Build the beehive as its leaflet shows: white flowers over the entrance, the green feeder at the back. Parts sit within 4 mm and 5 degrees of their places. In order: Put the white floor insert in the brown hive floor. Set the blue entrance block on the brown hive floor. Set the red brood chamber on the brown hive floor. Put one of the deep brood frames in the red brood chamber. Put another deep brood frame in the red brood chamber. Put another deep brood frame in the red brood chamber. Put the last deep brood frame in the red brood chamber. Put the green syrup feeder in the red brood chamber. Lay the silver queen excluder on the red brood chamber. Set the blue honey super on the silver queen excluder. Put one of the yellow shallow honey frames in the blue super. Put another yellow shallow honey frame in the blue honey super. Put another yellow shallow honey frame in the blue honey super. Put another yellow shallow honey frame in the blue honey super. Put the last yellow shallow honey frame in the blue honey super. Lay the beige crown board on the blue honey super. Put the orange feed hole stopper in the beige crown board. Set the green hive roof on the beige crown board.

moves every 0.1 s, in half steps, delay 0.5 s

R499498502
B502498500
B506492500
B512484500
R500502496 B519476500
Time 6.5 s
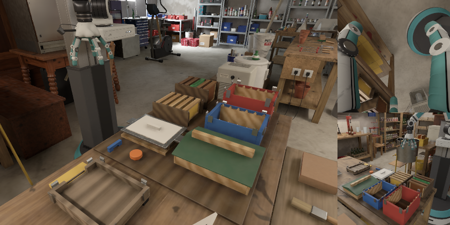C528 R413552477500600500544500590158t500410647i585472647m553573647r447573647l415472647e399422553

B525469500
B529463499
B533458499
B537453500
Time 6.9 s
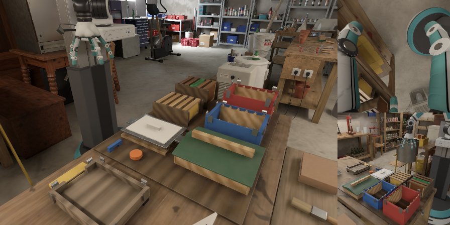C528 R413552474500600500544500590158t500410647i585472647m553573647r447573647l415472647e400422548

B540450500
B541448499
B541448499
B541448500
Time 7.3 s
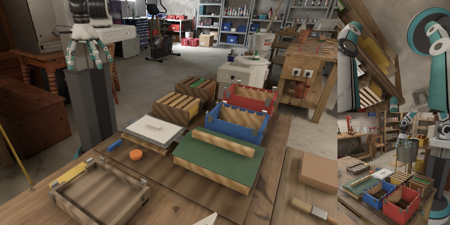C528 R417552457500600500544500590158t500410647i585472647m553573647r447573647l415472647e403422535

B540449500
B537452499
B534457499
B530462500
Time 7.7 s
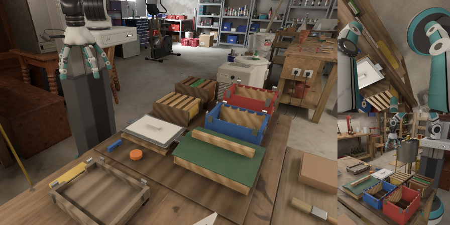C528 R423552429500600500544500590158t500410647i585472647m553573647r447573647l415472647e409422508

B526468500
B520474500
B514482500
B508490500
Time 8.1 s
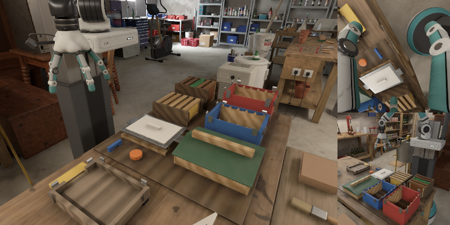C528 R428553401500600500544500590158t500410647i585472647m553573647r447573647l415472647e415422480

hold
hold
hold
hold
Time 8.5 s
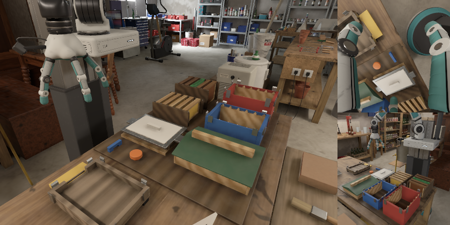C528 R432553384500600500544500590158t500410647i585472647m553573647r447573647l415472647e419422460

hold
hold
hold
hold
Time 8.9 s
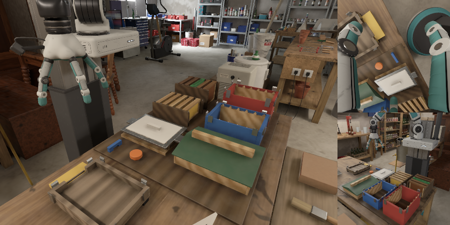C528 R432552384500600500544500590158t500410647i585472647m553573647r447573647l415472647e419422459

Ri503499499l497499499
Ri512496494l488496494
Ri519494489l481494489
Ri516495491l484495491
Ri513496491l487496491
Ri512496491l488496491
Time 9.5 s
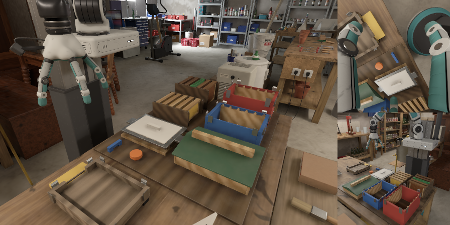C528 R432552383500600500544500590158t500410647i585472647m553573647r447573647l415472647e419422459

hold
hold
R511508509t500501500m499499500r501499500
R524518515t500505500m497496500r503496500
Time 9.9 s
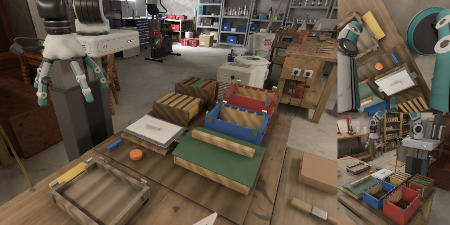C528 R432552383500600500544500590158t500410647i603466637m553573647r447573647l397466637e419422459

R532524521499502502500t500508500m496494500r504494500
R535526523t500510500m494492500r506492500
R536528526498502499500t500510500m494492500r506492500
R536528526498502499500t500508500m494491500r506491500
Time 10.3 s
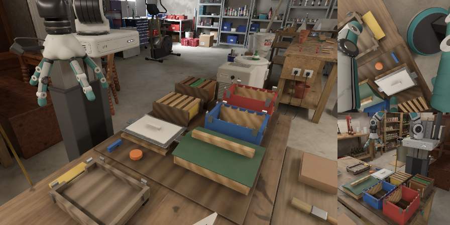C528 R433553383500600500544500590158t500410647i612463630m553573647r447573647l388463630e419422459

R536528526497502501500t500507500m494491500r506491500
R537528524t500505500m494491500r506491500
R537528524500502500500t500506500m494491500r506491500
R534528524500502500500t500506500m493491500r507491500
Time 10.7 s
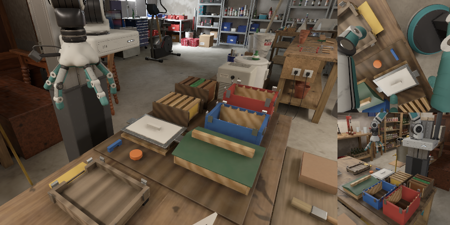C528 R440558388499600500545501589145t500420647i613463629m547565647r453565647l387463629e422423458

R534528524498502499500t500507500m493491500r507491500
R537526524498502499500t500508500m493491500r507491500
R536526526t500508500m493491500r507491500
R534528524499502502500t500509500m493491500r507491500
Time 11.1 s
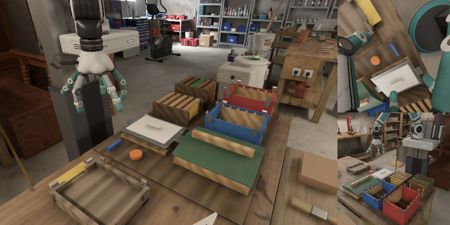C528 R448565393499600498546502589122t500428647i613463629m540555647r460555647l387463629e426424456

R535528523497502501500t500508500m493490500r507490500
R536528526t500509500m493490500r507490500
R534528524498502499500t500509500m493490500r507490500
R535526523t500511500m493490500r507490500
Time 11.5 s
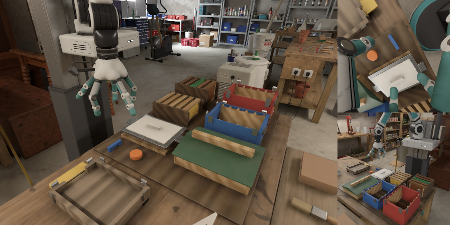C528 R456571398498600498548503588099t500437647i613463629m532544647r468544647l387463629e431426455

R535526523500502500500t500511500m493490500r507490500
R535528523t500511499m493490499r507490499
R536528526498502499500t500511499m496495499r504495499
R536528526497502501500t500511500m496495500r504495500
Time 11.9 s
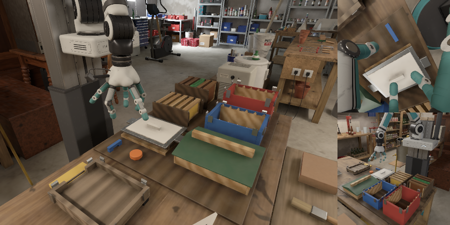C528 R464578404498600497549504587074t500447647i613463629m524533647r476533647l387463629e437429453

R534528524t500511500m497496500r503496500
R534528524498502499500t500511500
R535526523t500503499m498497499r502497499
R534526522500502500500t500509496i496501503m494492496r506492496l504501503
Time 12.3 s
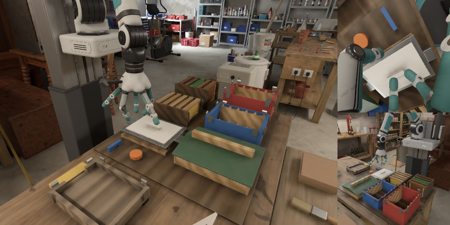C528 R472584408497600496550505586047t500461647i613463629m516522647r484522647l387463629e444432451

R529524521t500501500i501500500m500500499r500500499l499500500
R524518518t500502502m501501501r499501501
R512510510498500499500t500500502m503504502r497504502
Rt500504498i498500502m498497499r502497499l502500502
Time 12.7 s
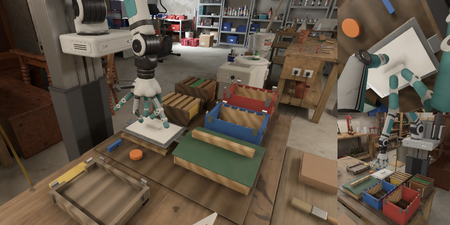C528 R481591414497600495552506585031t500474646i613463629m513518647r487518647l387463629e452436451

R497498501t500501500i500500501m501501500r499501500l500500501
hold
hold
hold
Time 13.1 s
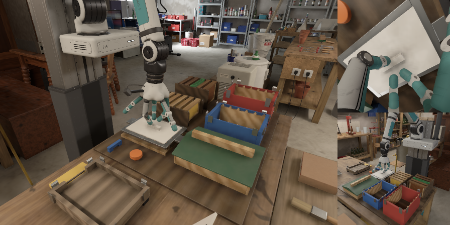C528 R487596418496600495552507585027t500477646i613463629m512516646r488516646l387463629e458441451

Ri501500499l499500499
hold
R497496501
Ri502499498l498499498
hold
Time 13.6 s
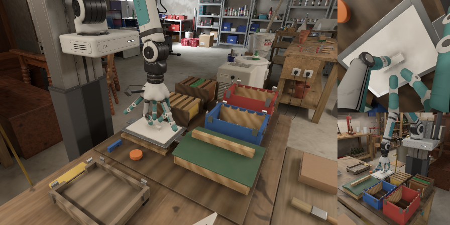C528 R487596418496600494552507585028t500478647i611464631m513518646r487518646l388464630e458441451

hold
R500510496500502500500i501500499l499500499
R501522491
R501524491
R500518496
R498508499500502500500i502499498l498499498
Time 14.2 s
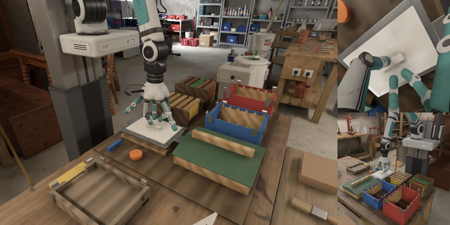C528 R487596418496600494552507585028t500478647i613463629m513518646r487518646l387463629e458441452

hold
Rm500501501r500501501
Rt500502500i501500499r500500501l499500499
Rt500505500m498498501r502498501
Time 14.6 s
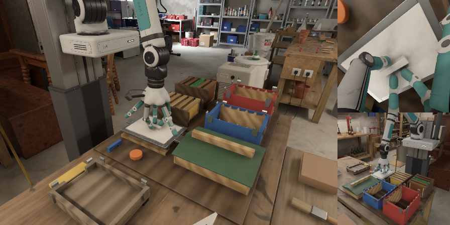C528 R487600416496600494553507585028t500478647i611464631m513518646r487518646l389464631e460444449

Rt500505500r502497501
Rt500505500m497497501r502497501
Rt500505500m497497501r503497501
Rt500500499m497497500r503496500
Rt500500499m497496500r503496500
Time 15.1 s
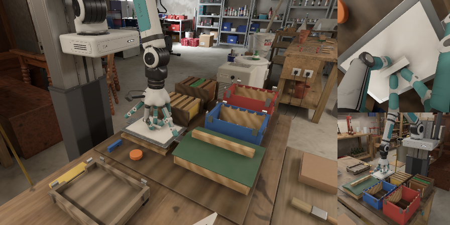C528 R488600416496600494554507584027t500478647i613463629m513517646r487517646l387463629e461444449

Rm497496500r503496500
Rr501499501
Rt500504498i498500502m500500499r500499499l502500502
Ri496501504l504501504
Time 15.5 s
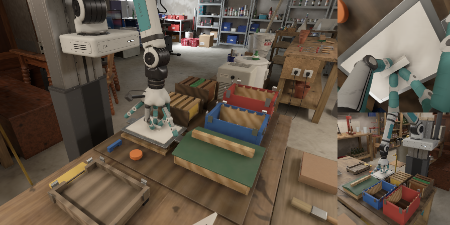C528 R488600416496600495554507584018t500483647i613464629m510514646r490514646l387464629e460444449

Ri495501504l505501504
Rt500504499m499499500r501499500
Rl502501502
Ri496501503r501498500l504501503
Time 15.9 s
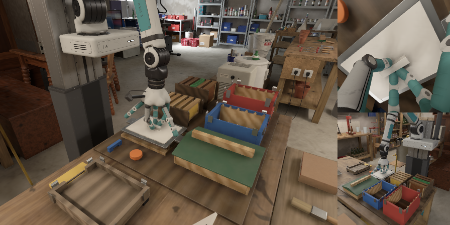C528 R488600416496600494554507584012t500482647i613464629m508510647r493510647l387464629e460444449

R496500502
R496486500l502501501
R493468493i498501502r501498499l502501501
R483458468
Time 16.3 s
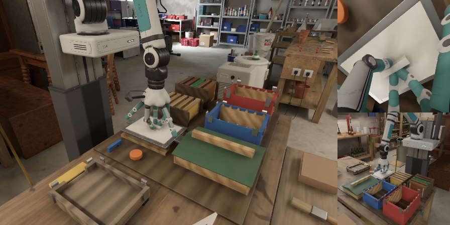C528 R488600416496600494554507584012t500483646i608465633m508511646r493510646l392465633e461445449

R472460439
R465476418
R460492407
R457500404
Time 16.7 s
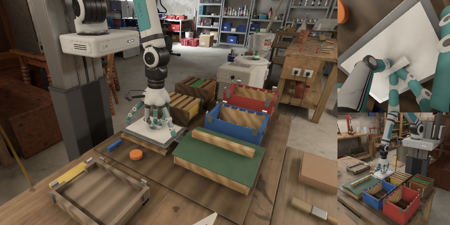C528 R487599416496600494554507584012t500483647i605466636m508511647r492511647l395466636e460444449

R457500404
R459500405
R459500405
R459500405
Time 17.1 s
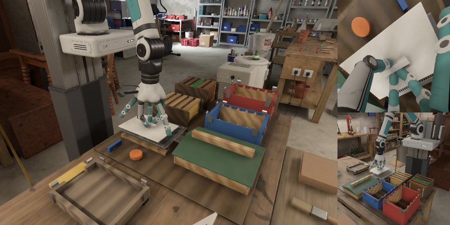C528 R481592402496600495554507584012t500484647i604466637m508511647r492511647l396466636e451442444

R459500405
R459500405
R458500406
R460500410i500500499m499498498r502498498
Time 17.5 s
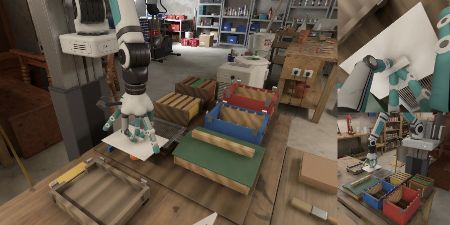C528 R473593380496600495554506584012t500484647i604466637m508511647r492511647l396466636e446448434

R464502420
R476512444
R486518470
R493510488
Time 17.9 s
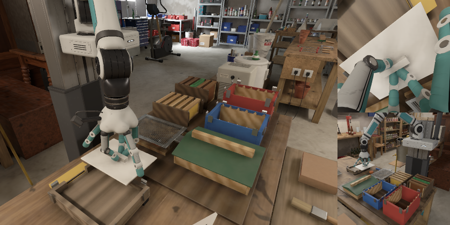C528 R465593361496600495553506584012t500484647i604466637m508511647r492511647l396466636e441454427

hold
hold
R500498504
R501500503499500502500
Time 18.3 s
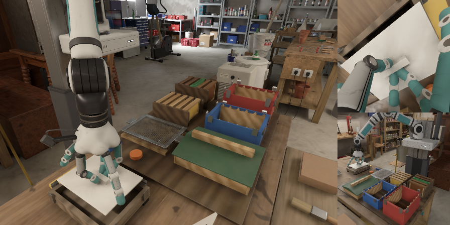C528 R458595343496600495553506584012t500484647i603466636m508511646r493511646l396466636e437465420

R502508504498500503500
R504516505498500503500
R502518504
R501516503499500502500
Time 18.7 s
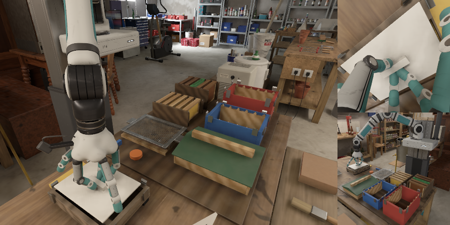C528 R457597342496600495554507584012t500484647i604466636m508511646r493511646l396466636e437467418

R499514502
R500514504
R500514504
R499512502
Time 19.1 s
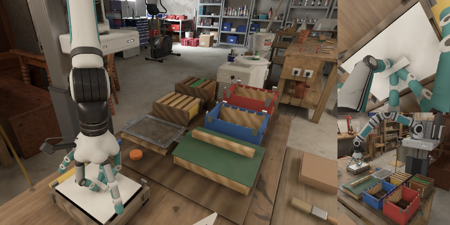C528 R458600342494600494553508584012t500484647i604466636m508511646r493511646l396466636e438469418

R499506502
hold
hold
hold
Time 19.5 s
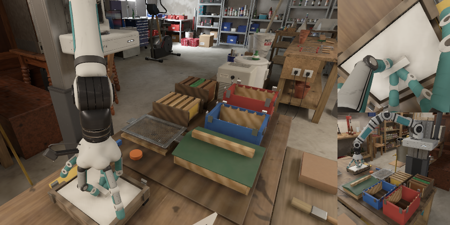C528 R458603342494600493553509584012t500484647i604466636m508511646r493511646l396466636e439471417

hold
hold
R500498504
hold
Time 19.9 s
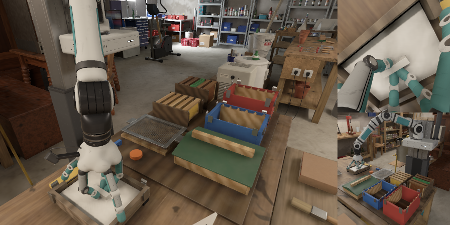C528 R458605342494600493553509584012t500484647i604466636m508511646r493511646l396466636e439472417

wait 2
Rt500501500m499499500r500499500
Rt500501500m499500500r500500501l500501500
Rt500499500m500501500r500501500l500501500
Rm501501500r499501500l500499500
Rt500499499l500499500
Rt500498500m501501500r499502500
Rt500495500m504505500r496505500
Rt500495500i505499497m505506500r493509500l496499497
Ri506498496r494507500l495499496
Ri506498495m503504501r496504501l494498495
Ri504498496r498502501
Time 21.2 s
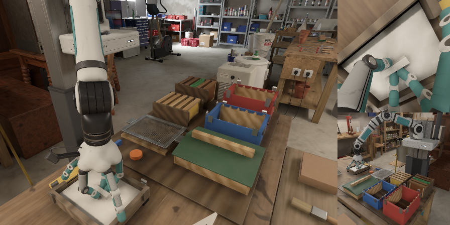C528 R458605342494600493553509584015t500482647i604466636m508512646r492512646l395465635e439472417

Ri503499497l497499497
R501488503m501502501
R500470504r498502502
R498454511r500500501
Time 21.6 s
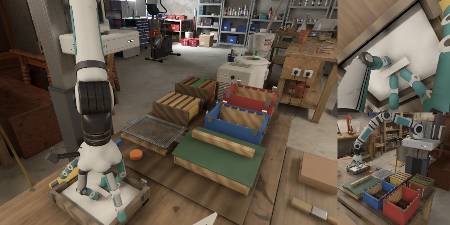C528 R458605342494600493553509584028t500477647i609465633m512517646r487518645l391465633e439472417

R496446524
R498454529500504500500t500502499m499499499r501498499
R499474528501508498500t500504498i498501502m498497498r502497498l501500501
R499492521503516499500t500501500i501500500m499499500r501498500l499500500
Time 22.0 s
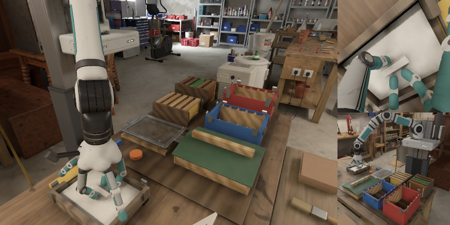C528 R458603342494600493553509584030t500477647i612464630m513518647r486519646l388463629e439472417

R497496515504528500500t500502499i499500501m499498499r502498499l500500501
R499498516506532499500i496501503l503501503
R498498522504532498500t500500501i501500499m500500501r500501500l501500500
R496498533503532499500t500499501r499501501
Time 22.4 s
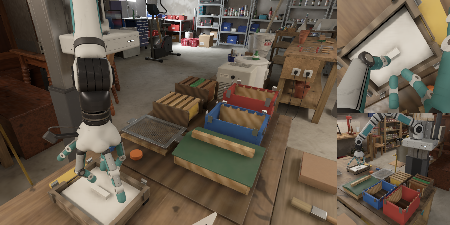C528 R458594348494600493556509583028t500478646i612464630m513518646r487518647l388463629e438461422

R496498540504534498500r499501501
R497500546506536499500l498500499
R497498546506538499500l499500500
R496500547506538499500
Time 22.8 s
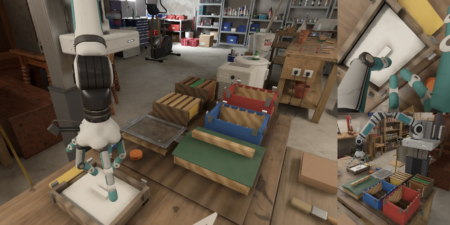C528 R457594351494600498573506568025t500480646i609464632m512517646r488517646l390464631e438460422

R494500546504536498500
R495498544504536498500
R495498544506536499500
R495500544506536499500
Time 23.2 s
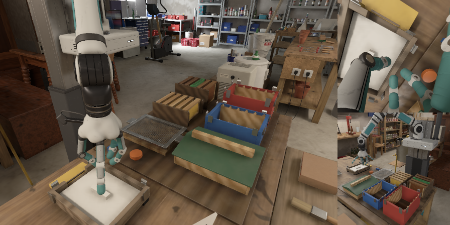C528 R457594359494600502587504549027t500479646i613464629m513517647r487518647l387463628e438457424

R497500546506538499500
R496498543506536499500
R496498536504532498500
R496500528504532498500
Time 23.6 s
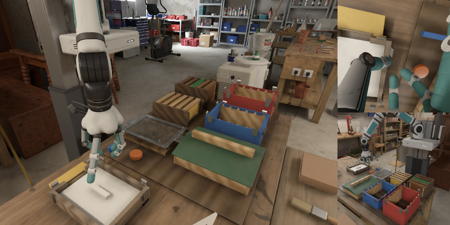C528 R456594369497600507597501523027t500479646i613464629m513517647r487518647l387463629e437453426

R496500521506534499500
R497500519506534499500
R496500521503530499500
R496506536503526499500
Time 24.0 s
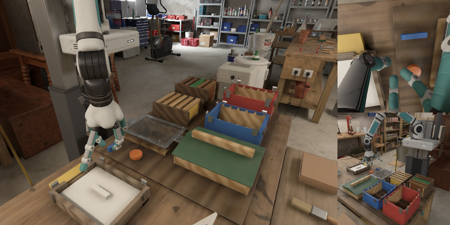C528 R455594378500599511600500495027t500479646i613464629m513517647r487518647l387463629e436450428

R495518556504528498500
R494522561504528498500
R493520548503524499500
R496516528501516498500
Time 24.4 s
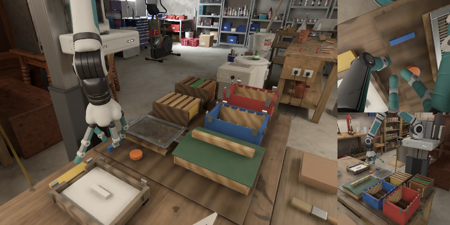C528 R455595383504599514595500470027t500479646i613464629m513517647r487518647l387463629e435449429

R499508513
hold
hold
R497512501
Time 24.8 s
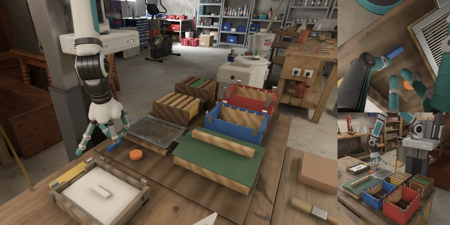C528 R454599393508599515587500451027t500479646i613464629m513517647r487518647l387463629e434447430

R497528498
R495536497
R497532498
R497518501
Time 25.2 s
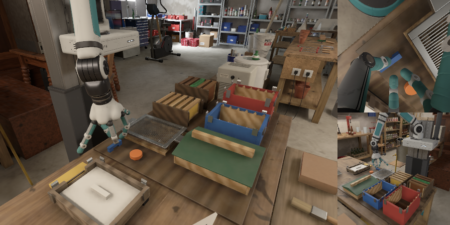C528 R454600396509598515585500447027t500479646i613464629m513517647r487518647l387463629e434447430

hold
R499498502499500502500
Rt500501500m498498500r501498500
Rt500505500m496495500r503496500
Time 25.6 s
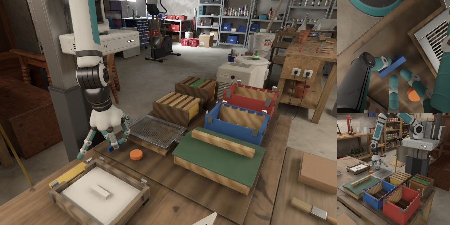C528 R453607395509598515585500447027t500479646i613464629m513517647r487518647l387463629e434451427

hold
Rt500505500m496494499r503495499
Rt500505500m496494499r503495499
Rt500505500r503496500
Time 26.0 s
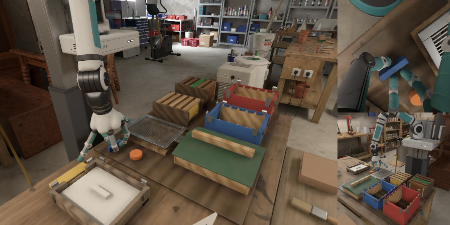C528 R453608395509599515585501447027t500479646i613464629m513517647r487518647l387463629e435453425

Rt500505500r503496500
Rt500502499r501499500
Rt500504497i496501503m497496497r502497498l502501502
Ri494501505l504501504
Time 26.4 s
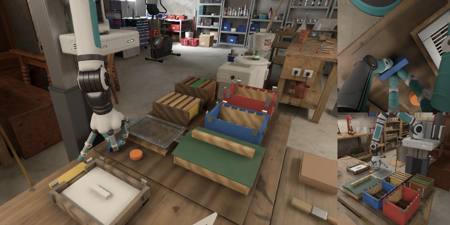C528 R453608395508599515585501447015t500484647i613464629m508512647r490513647l387463629e435453426

Rt500506497i494502505m496494497r502496497l505502505
Ri495501504m497495498r502497498l505502504
Ri495502504
hold
Ri495502503l504501503
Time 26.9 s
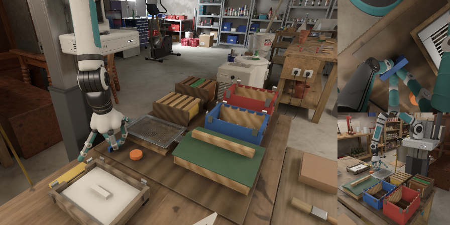C528 R453608395508599515585501447011t500486647i612464629m507510647r492511647l387463630e435453426

R498496503i496501503l506502504
R498482503
R497466501
R494446494
